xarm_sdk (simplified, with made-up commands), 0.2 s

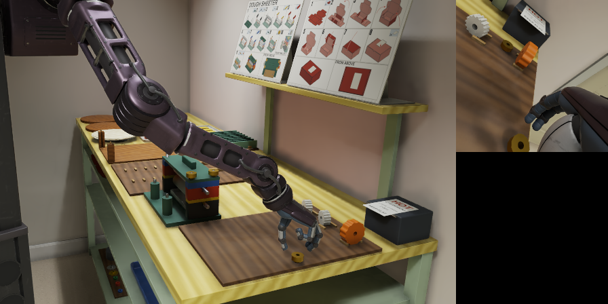R 357 -552 47, 0 0 -100, 80 -60 0, 41, tips 12 12 104, 20 66 105, 6 66 106, -8 34 56, -18 33 50. Base. Camera -362 -1057 486, 68 69 -26, 72 -70 3
arm.set_servo_cartesian([357.2, -551.8, 46.6, -180.0, -0.2, 53.0])
arm.set_gripper_position(437)
arm.move_thumb(12.4, 12.4, 104.1)
arm.move_index(20.2, 66.4, 105.2)
arm.move_middle(5.7, 66.4, 105.6)
arm.move_ring(-8.4, 33.6, 55.7)
arm.move_little(-18.3, 33.0, 49.9)
base.move(0.0, 0.0, 0.0)

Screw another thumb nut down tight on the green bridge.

arm.set_servo_cartesian([356.2, -553.2, 35.8, -179.9, -0.3, 56.5])
arm.set_gripper_position(441)
arm.move_thumb(11.8, 12.1, 104.0)
arm.move_index(20.3, 66.0, 104.8)
arm.move_middle(5.7, 66.3, 105.6)
arm.move_ring(-8.3, 33.8, 55.5)
arm.move_little(-18.1, 33.1, 49.9)
base.move(0.0, 0.1, 0.0)
